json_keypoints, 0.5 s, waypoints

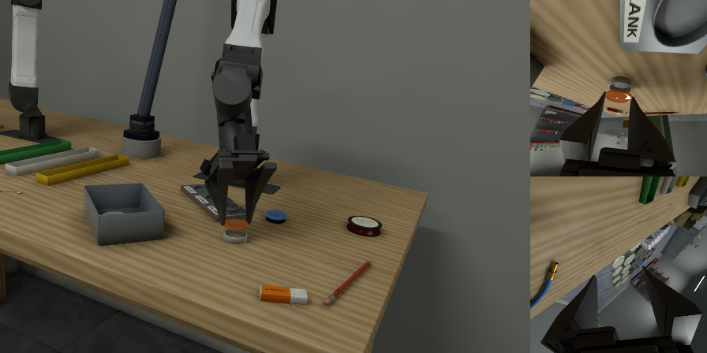R 320 -363 915, 54 54 -64, -13 81 57, 75. L 353 417 836, 43 36 -83, -63 78 2, 41. Camera 1019 670 1119, -92 -29 -28, -33 94 12
{"right": {"points": [254.5, -428.1, 992.3, 325.7, -401.7, 887.9, 313.4, -324.7, 942.3]}, "left": {"points": [302.2, 373.9, 935.3, 334.1, 441.1, 836.3, 372.6, 393.7, 835.4]}}

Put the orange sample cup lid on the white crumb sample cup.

{"right": {"points": [254.4, -428.2, 992.3, 325.7, -401.8, 888.0, 313.5, -324.8, 942.3]}, "left": {"points": [303.2, 374.5, 925.5, 332.5, 439.1, 824.6, 368.5, 394.3, 822.7]}}
